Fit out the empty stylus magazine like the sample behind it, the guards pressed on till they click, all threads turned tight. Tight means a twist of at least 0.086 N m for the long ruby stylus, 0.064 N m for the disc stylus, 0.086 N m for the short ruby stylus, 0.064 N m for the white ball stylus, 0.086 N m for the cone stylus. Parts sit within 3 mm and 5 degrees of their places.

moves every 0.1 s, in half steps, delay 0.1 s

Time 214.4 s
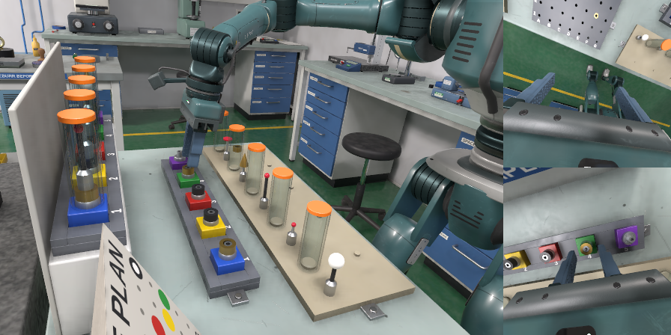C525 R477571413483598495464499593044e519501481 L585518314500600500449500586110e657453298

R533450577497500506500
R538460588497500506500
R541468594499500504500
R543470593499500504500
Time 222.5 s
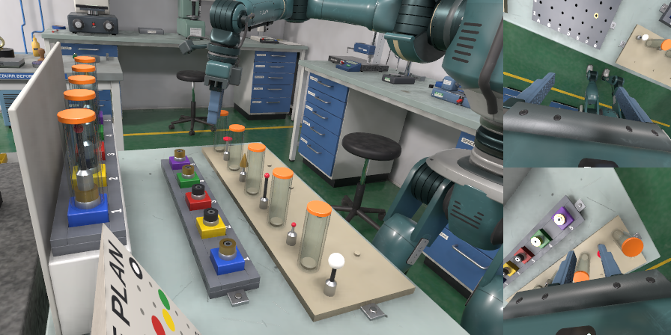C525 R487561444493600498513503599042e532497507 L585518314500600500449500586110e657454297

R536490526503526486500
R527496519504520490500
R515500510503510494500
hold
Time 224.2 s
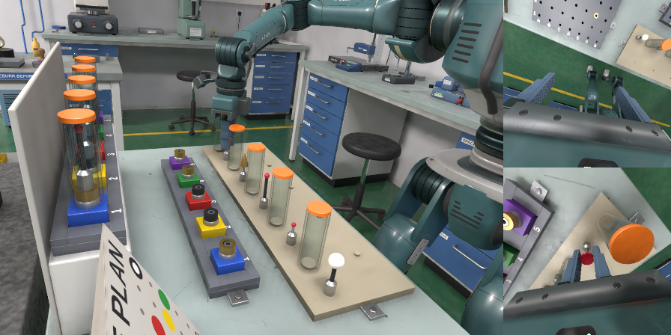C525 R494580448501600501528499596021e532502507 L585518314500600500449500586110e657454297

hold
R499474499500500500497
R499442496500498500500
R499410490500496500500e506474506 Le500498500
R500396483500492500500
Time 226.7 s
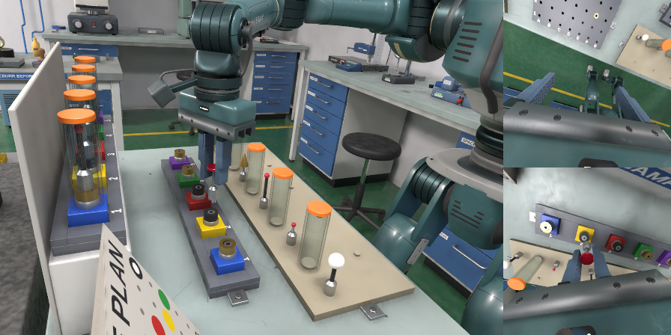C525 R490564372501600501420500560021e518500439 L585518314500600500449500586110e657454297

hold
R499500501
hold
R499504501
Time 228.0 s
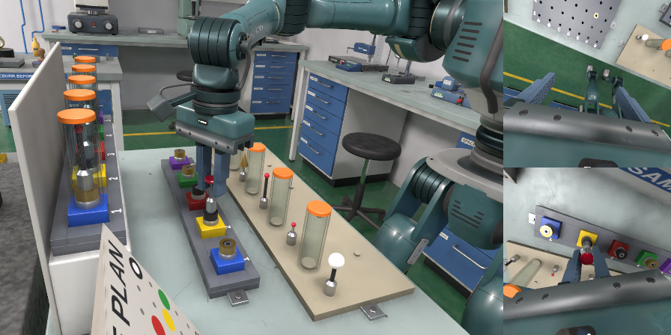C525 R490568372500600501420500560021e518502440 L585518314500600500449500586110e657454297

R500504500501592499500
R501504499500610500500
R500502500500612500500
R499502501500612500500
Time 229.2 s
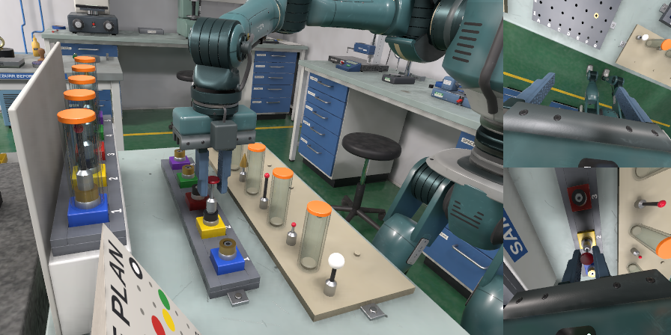C525 R490568371500600501597499523021e518501439 L585518314500600500449500586110e657454297

R499502499500612500500
R500502500500612500500
R499502501500612500500
R499502501500612500500
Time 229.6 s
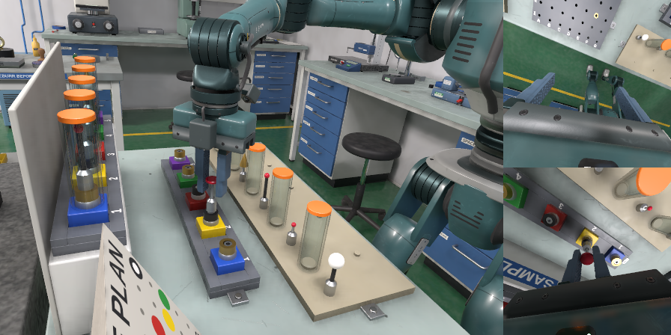C525 R490568371500600501583500445021e518500439 L585518314500600500449500586110e657454297

R499502501500610500500
R499502501500612500500e499492496
R500502500500612500500
R500502500501612499500
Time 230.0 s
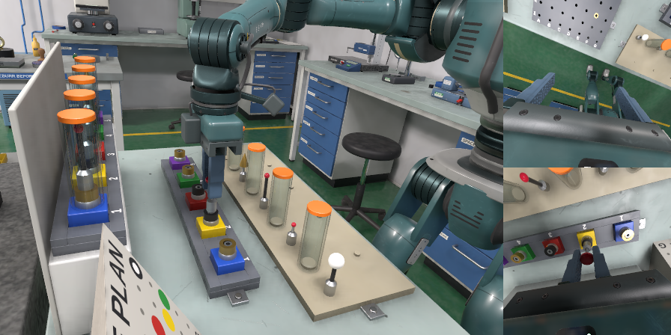C525 R490568371500600501517501401021e518499439 L585517314500600500449500586110e657453297

R500502500501612499500
R499502501500612500500
R499502501501612501500
R499502501501612501500
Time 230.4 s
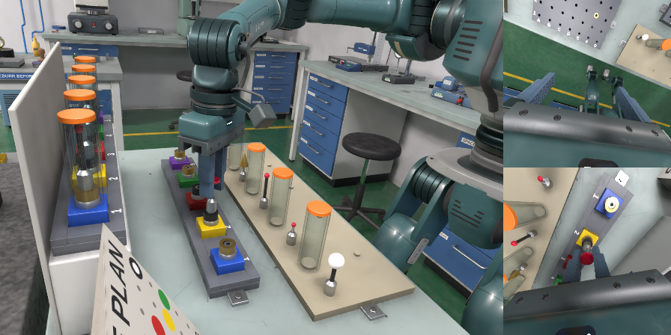C525 R490568372501600501440501420021e518498439 L585518314500600500449500586110e657453297

R500502500500612500500
R500502500500612500500e501490496
R500502500500604500500
R500502500500566500500
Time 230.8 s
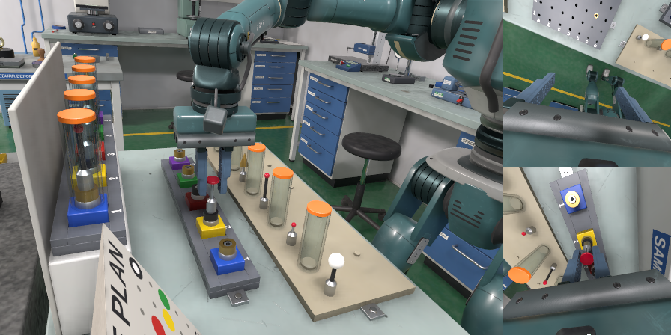C525 R490568372500600501401500489021e518497438 L585518314500600500449500586110e657454297

R499502499500526500500
hold
hold
R500502500500452500510
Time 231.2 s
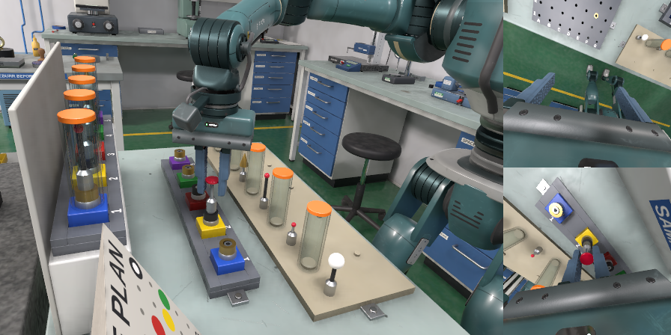C525 R490568372500600501400500510021e518497438 L585517314500600500449500586110e657454297

R500502500500406500500
R500502500500388500500
R499498499500388500500
R499498499500386500500
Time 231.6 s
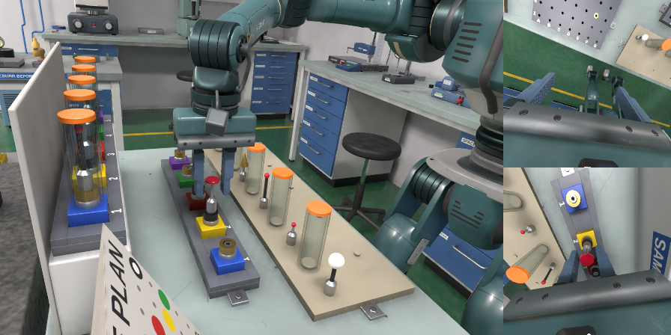C525 R490569372500600501414501449031e518498438 L585518314500600500449500586110e657454297

R500500500500386500500
R500500500500386500500
R500500500500386500500
R500500500500388500500
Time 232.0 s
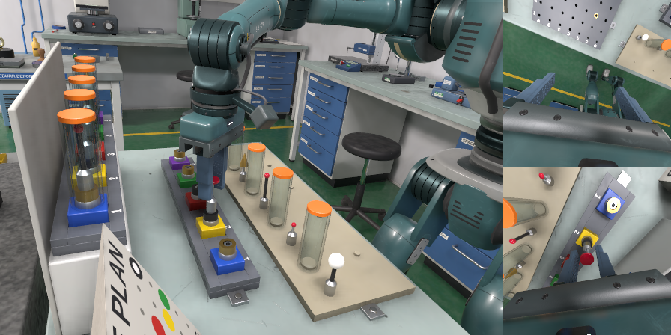C525 R490568371500600501480501402031e518499438 L585518314500600500449500586110e657454297

R500500500500386500500
R500498500499386499500
R500500500500386500500
R500500500500388500500
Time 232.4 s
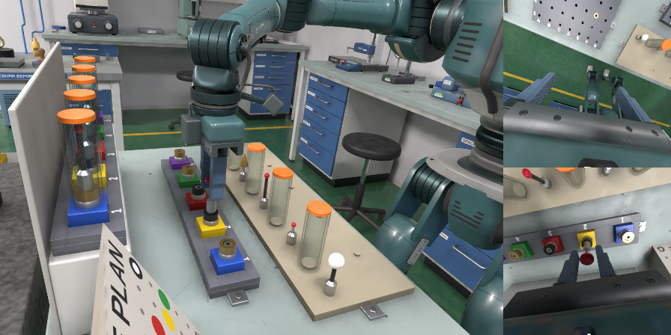C525 R490568371501600501559500419031e518500439 L585518314500600500449500586110e657454297

R501500499500386500500
R500500500500386500500
R500500500500388500500
R500500500500388500500e500496500
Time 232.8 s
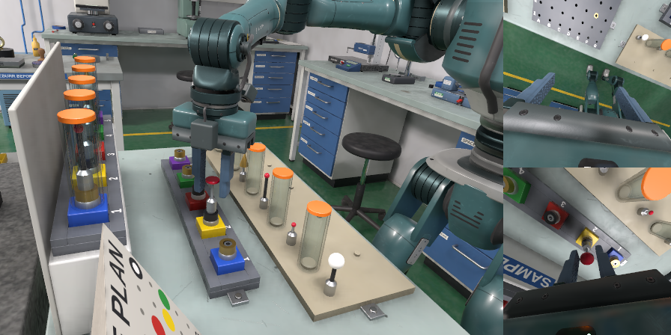C525 R490568371500600501599500489031e518501439 L585518314500600500449500586110e657454297

R500500500500386500500
R500498500500386500500
R500500500499386499500
R500500500500388500500
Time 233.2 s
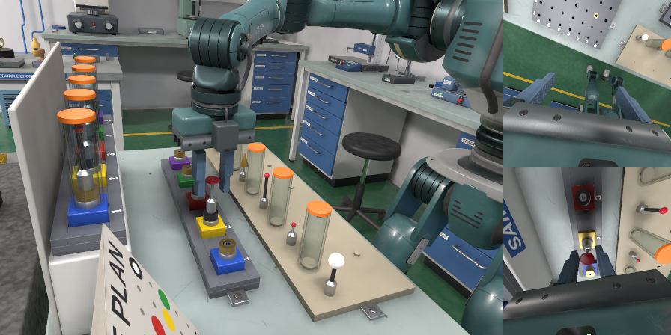C525 R490568371500600501575499566031e518501439 L585518314500600500449500586110e657454297

R500500500500388500500
R500500500500386500500
R500500500500386500500
R500500500500386500500
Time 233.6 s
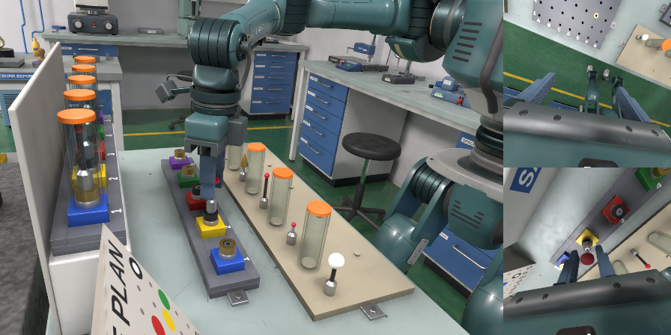C525 R490568371500600501502499600031e518502439 L585518314500600500449500586110e657454297

R500500500500386500500
R500500500500386500500
R500500500500396500488
R500500500500436500500
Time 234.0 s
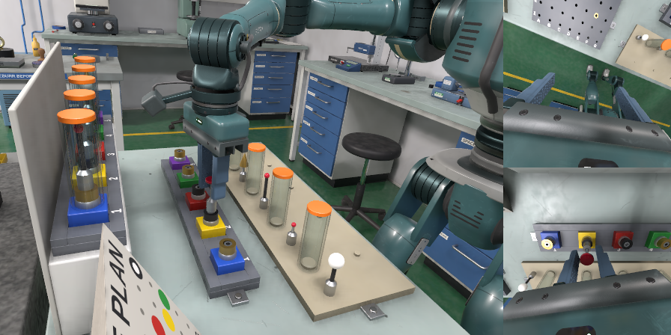C525 R490568371500600501428500569031e518503439 L585518314500600500449500586110e657454297

R500500500500488500500
R500500500500546500500
R500500500500590500500
R500502500500610500497e500492500
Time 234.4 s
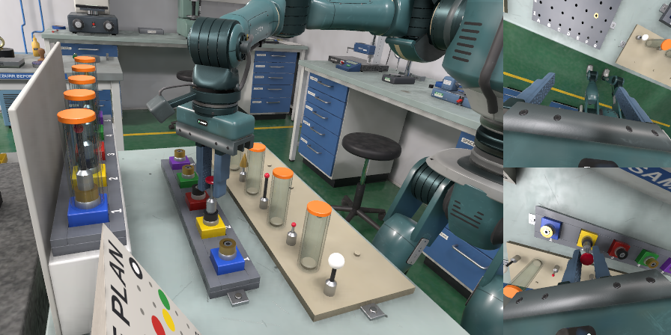C525 R490568371500600501431500573021e518503439 L585518314500600500449500586110e657454297

R500502500500614500500
R500502500501614499500
R500502500501612499500
R500502500500612500500
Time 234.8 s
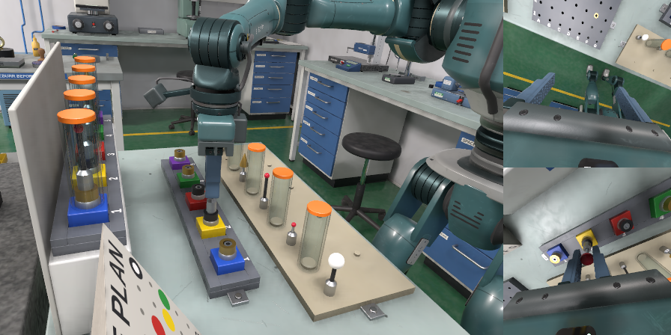C525 R490568371501600501507499600021e518501439 L585518314500600500449500586110e657454298

R500504500500612500500
R499504501500614500500
R499502501500614500500
R499502501500614500500
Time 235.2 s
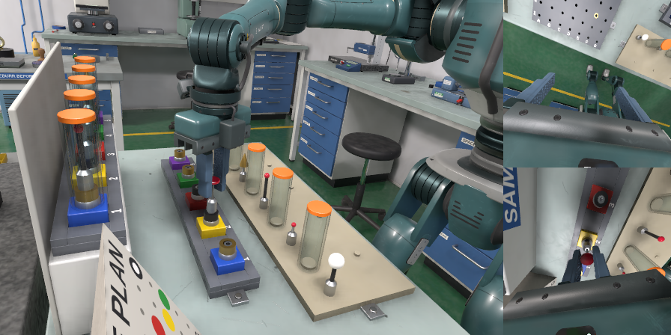C525 R490568371501600501578499563021e518501439 L585517314500600500449500586110e657454298

R499504501500612500500
R499504499501612501500
R499504499501614501500e501490496
R499504501500612500500
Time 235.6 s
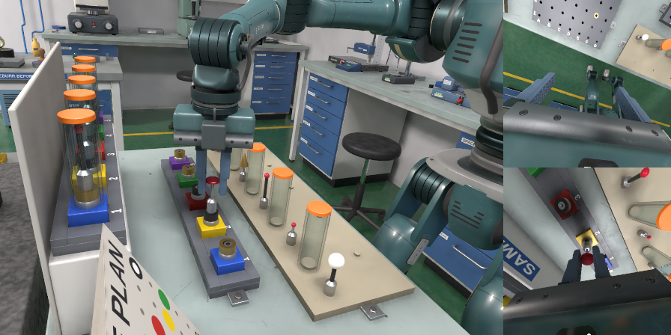C525 R490568371500600501599500485021e518500439 L585517314500600500449500586110e657454298

R499504501500612500500
R499504501500612500500
R500504500500614500500
R499504501500614500500
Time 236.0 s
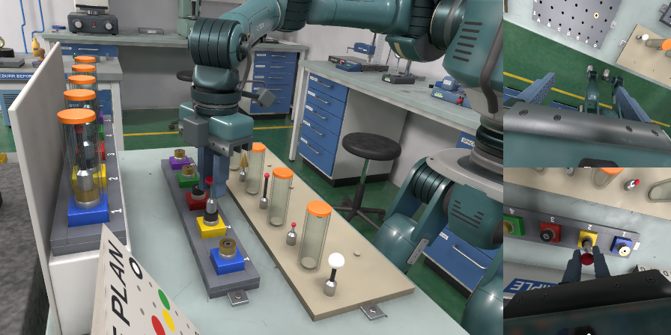C525 R490568371500600501556501417021e518500439 L585518314500600500449500586110e657454297

R499502501501612499500
R499502501501612499500
R500504500500612500500
R500504500501612501500
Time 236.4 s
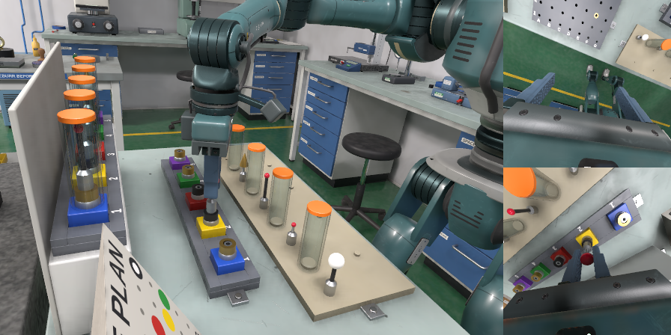C525 R490568371501600501477501403021e518499439 L585518314500600500449500586110e657454297

R499502501500612500500
R499502501500614500500e501488499
R499502501500614500500
R499502501501612499500
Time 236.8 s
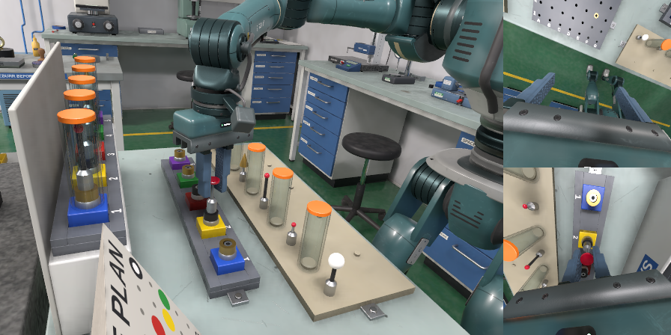C525 R490568371500600501413501451021e518497438 L585518314500600500449500586110e657454298

R497502500501604499500
R500502500500568500500
hold
R500502500500504500500
